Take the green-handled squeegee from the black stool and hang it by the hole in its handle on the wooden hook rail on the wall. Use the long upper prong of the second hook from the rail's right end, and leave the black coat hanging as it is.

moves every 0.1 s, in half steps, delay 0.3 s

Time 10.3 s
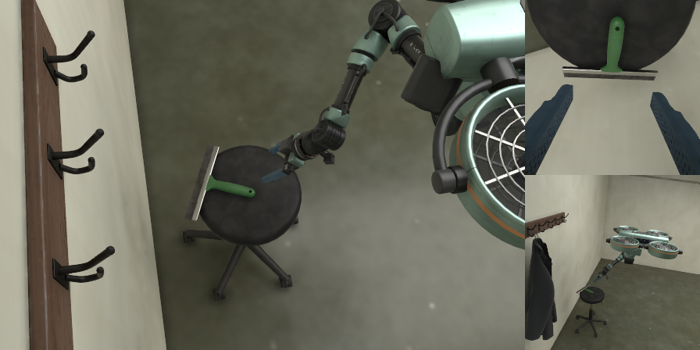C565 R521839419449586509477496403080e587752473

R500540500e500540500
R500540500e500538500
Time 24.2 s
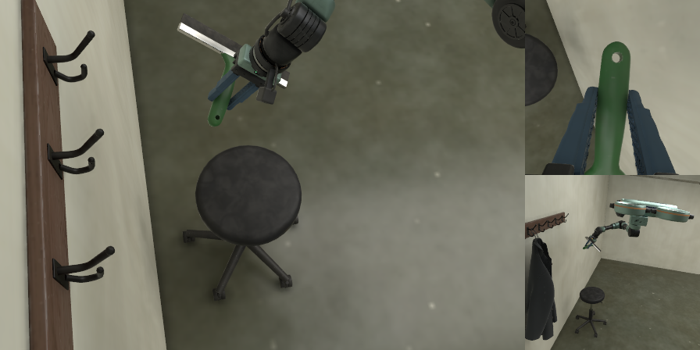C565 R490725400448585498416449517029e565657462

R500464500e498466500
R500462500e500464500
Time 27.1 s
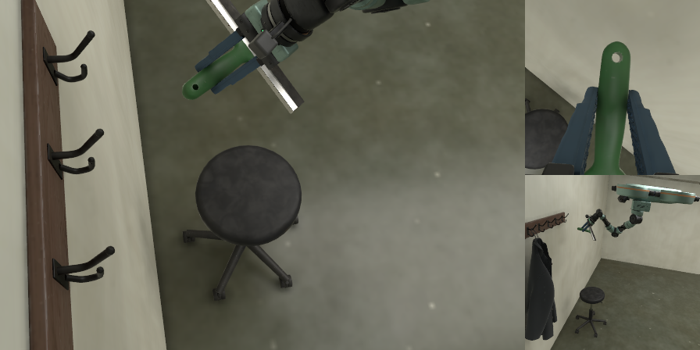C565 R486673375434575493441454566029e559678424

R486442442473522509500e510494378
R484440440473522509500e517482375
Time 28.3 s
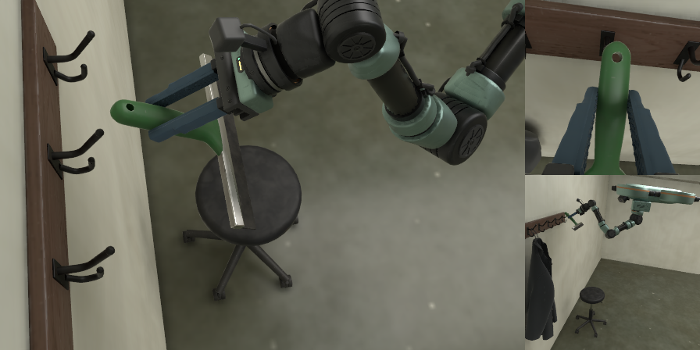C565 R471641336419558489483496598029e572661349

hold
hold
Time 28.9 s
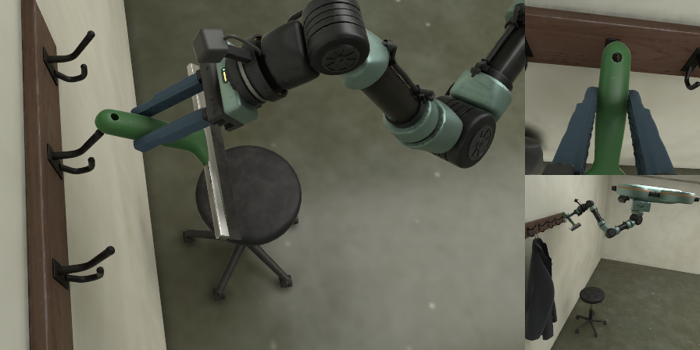C565 R469642335419557488483497599029e572660348

R494508497
R494506497e502496496
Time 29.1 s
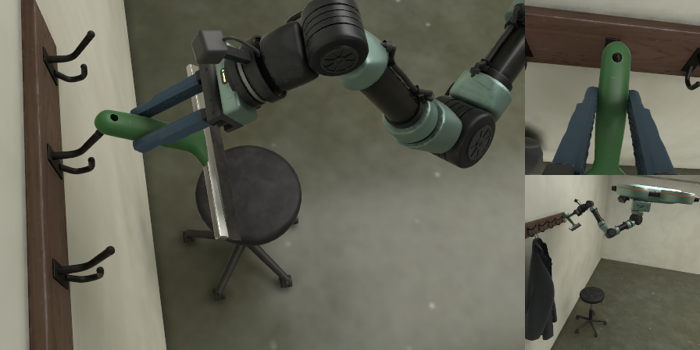C565 R468643335419557488483497599029e572661348

R494506499e504498496
R494508499e502498498
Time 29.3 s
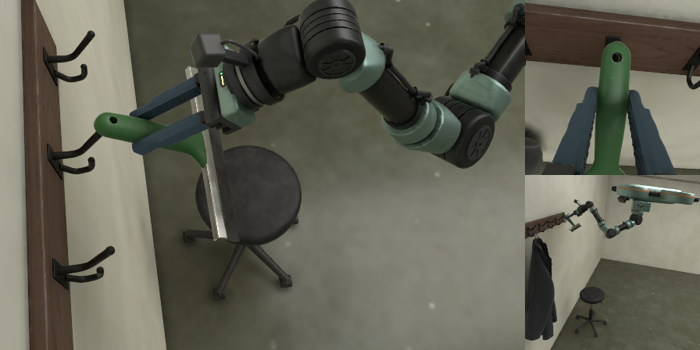C565 R468644335419557488483497599029e572661349

R494510499
R492510497
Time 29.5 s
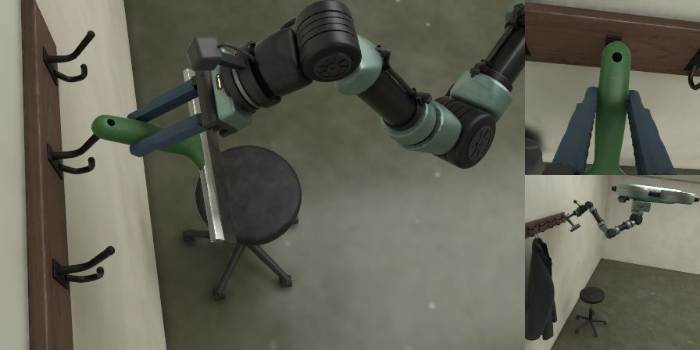C565 R467645335419557488483497599029e572661348

R490512497
R486514499e500498498
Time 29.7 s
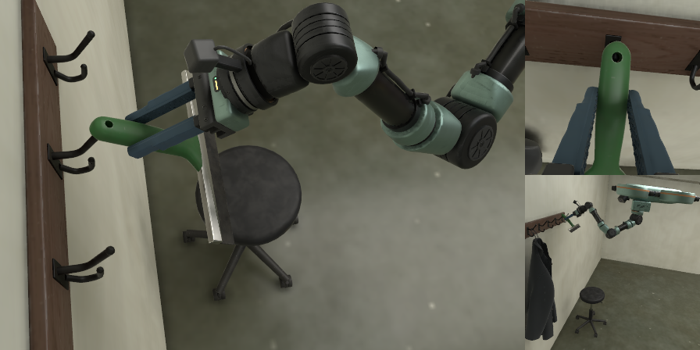C565 R466646335419557488483497599029e573661348

R484518498e502498496
R486518497e500498498
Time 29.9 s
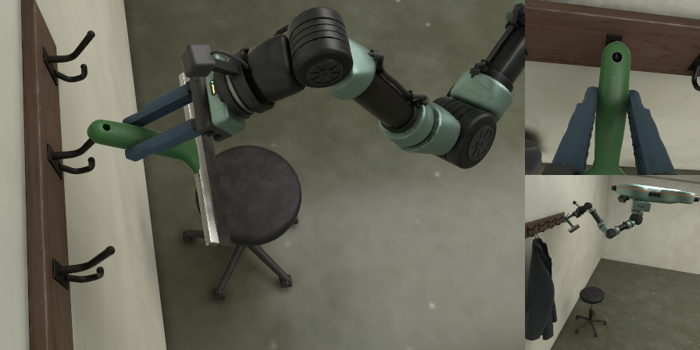C565 R465647334419557488483497599029e572661348

R486516497e500498500
R488516497e498498500
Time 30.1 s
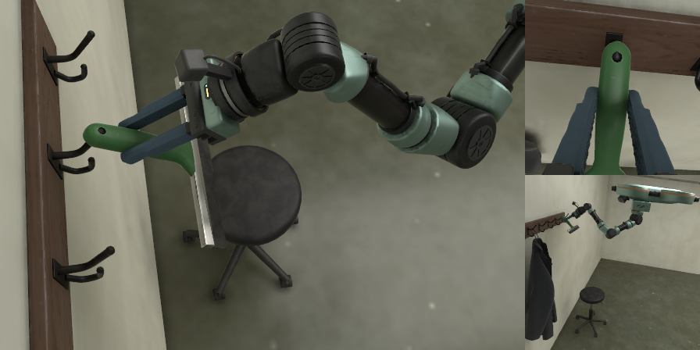C565 R464649334419557488483497598029e572661348

R488514499
R490510499500500502500
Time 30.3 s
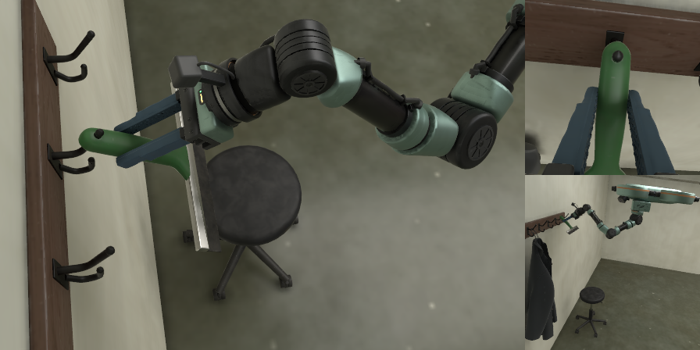C565 R462651334419557488483497599029e573661348

R492508499500500504500
R494506499497500508500e510508497
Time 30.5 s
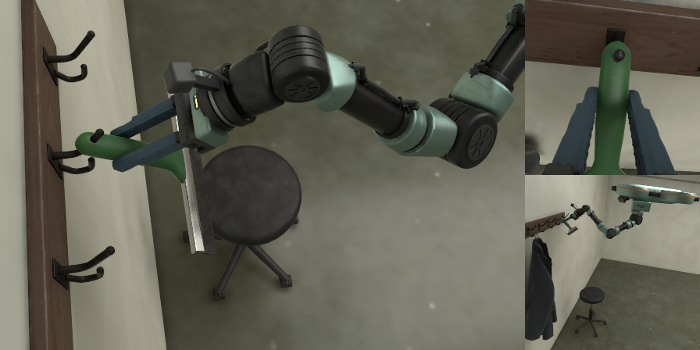C565 R461653333419557488483497599029e573661348

R496504500497500508500
hold
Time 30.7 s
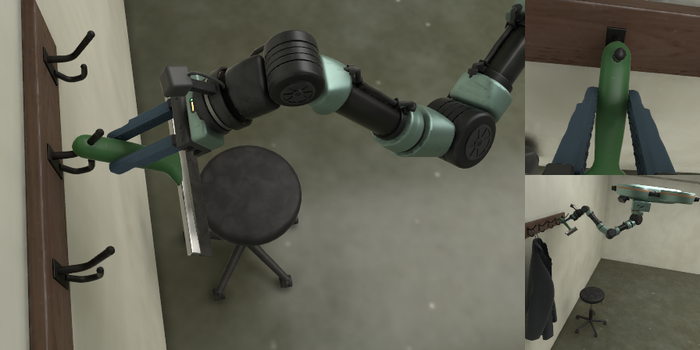C565 R460654333418556488483497599029e572662349

R498500500
hold
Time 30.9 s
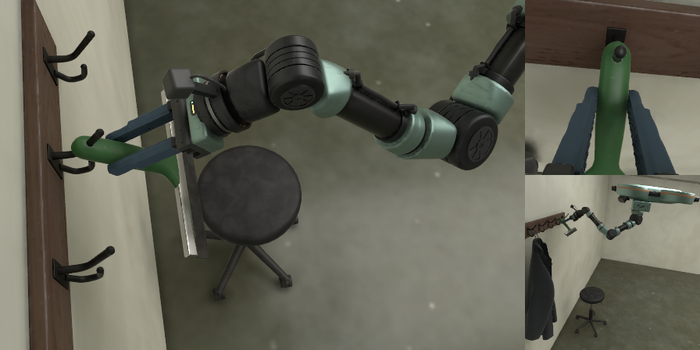C565 R459654333417554487483497599029e574663348

hold
R500500500500500500527
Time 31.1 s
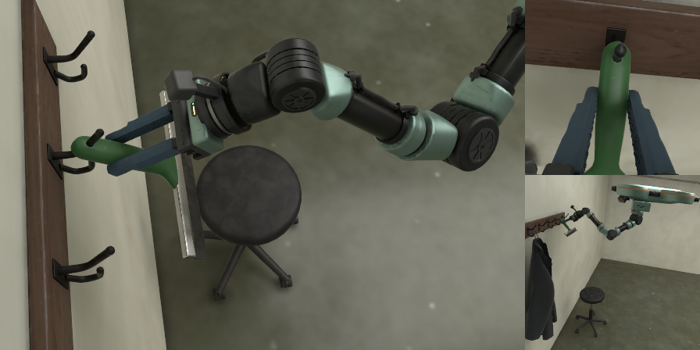C565 R459655333416553487483497599029e574663348

hold
hold
hold
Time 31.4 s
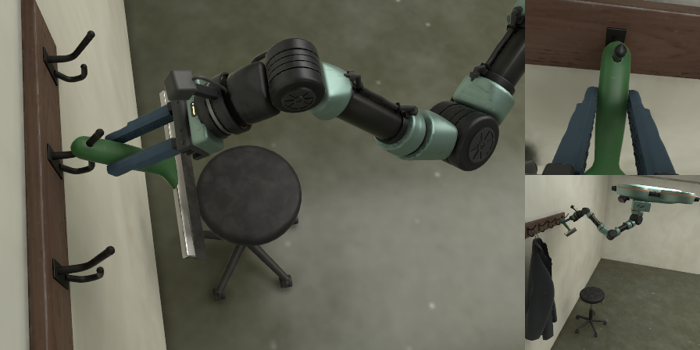C565 R459655333416553487483497599029e574663349

hold
hold
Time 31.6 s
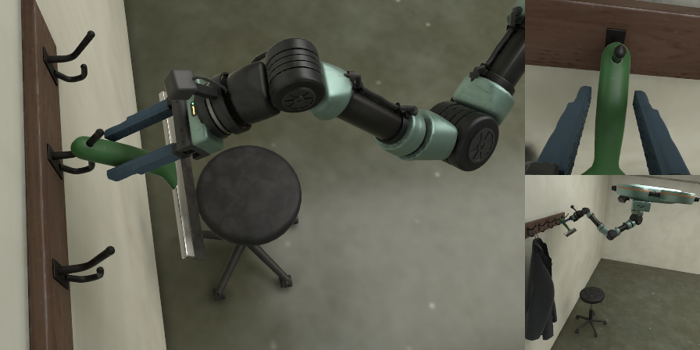C565 R459654333416553487483497599050e574663349

R508496501500500500505
R522486502e520492482
R538476506500500500505e535486469
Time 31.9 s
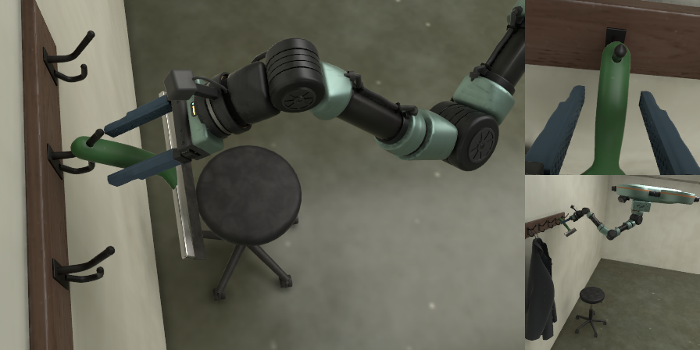C565 R459655333416553487483497599056e574663348

R556470508e546486466
R569468511502500500505e547496475
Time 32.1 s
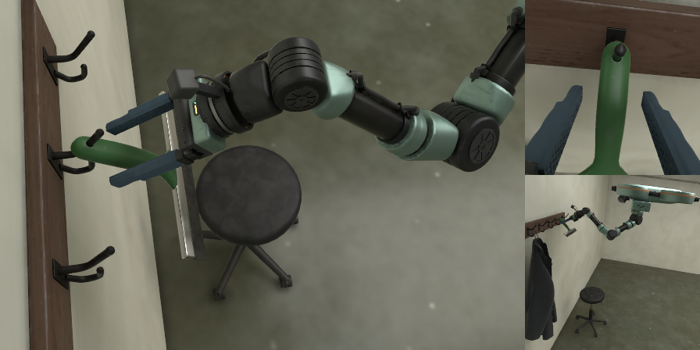C565 R460654333416553487483497599061e575664348

R577470514
R575478514500502500504
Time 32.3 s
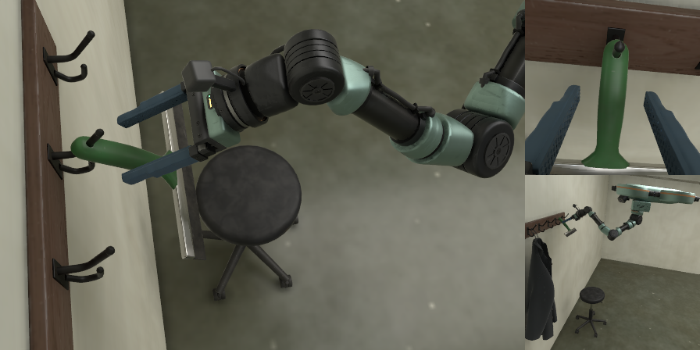C565 R465651334416553487483497599066e578662345

R567484511
R556488508500500498505
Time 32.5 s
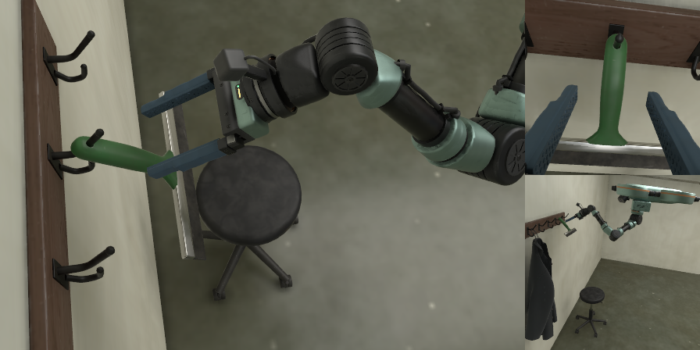C565 R476646336416552487483497598071e586662341

R540492506
R522496504
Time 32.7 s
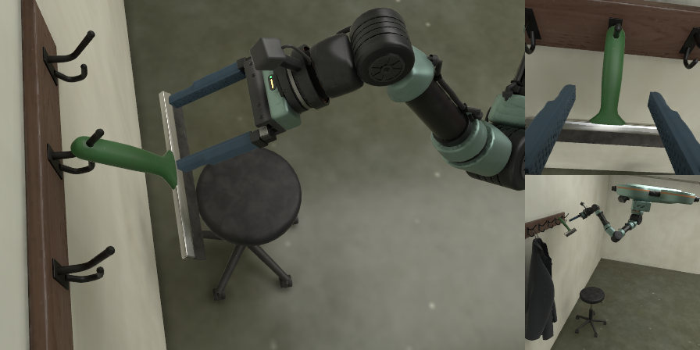C565 R482645337416552487484497599075e589663341

hold
hold
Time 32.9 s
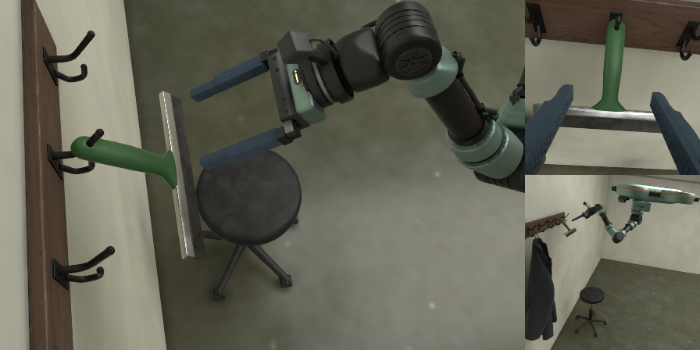C565 R487643337416553487483497599080e592664340

R500500500
hold
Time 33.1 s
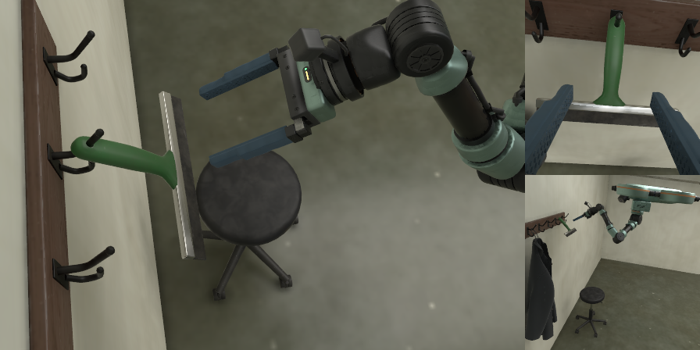C565 R489643338416553487483497599080e594665340

hold
hold
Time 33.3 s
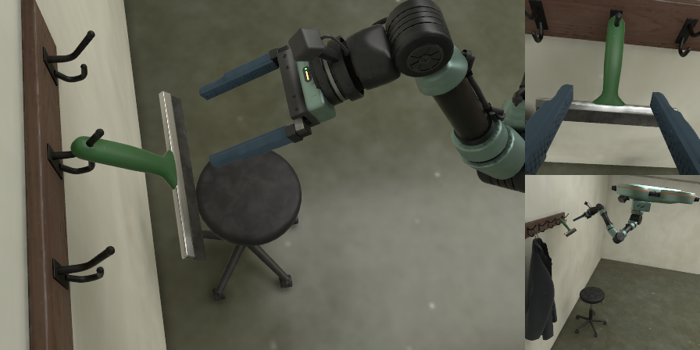C565 R489643338416553487483497599080e594665340

hold
hold
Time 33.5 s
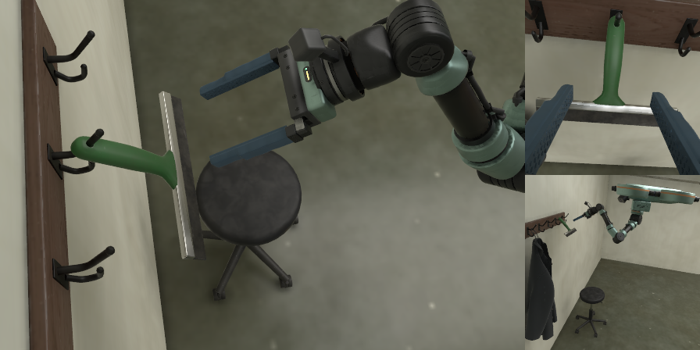C565 R489643338416553487483497599080e594665340

hold
hold
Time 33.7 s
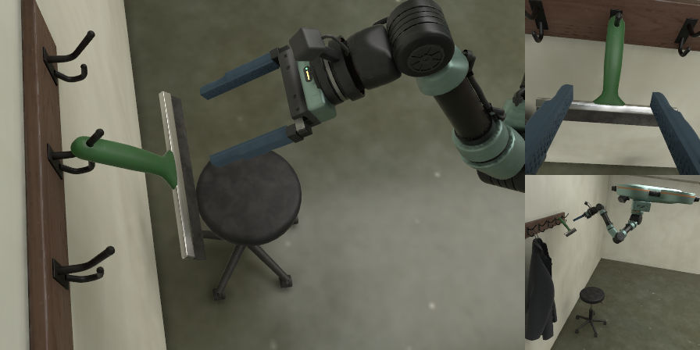C565 R489643338416553487483497599080e594665340

hold
hold
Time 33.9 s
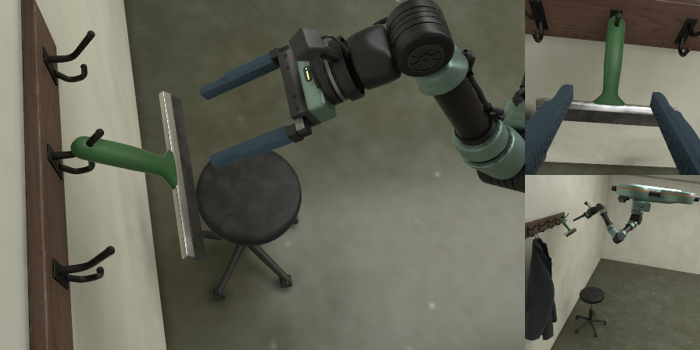C565 R489643338416553487483497599080e594665340

done
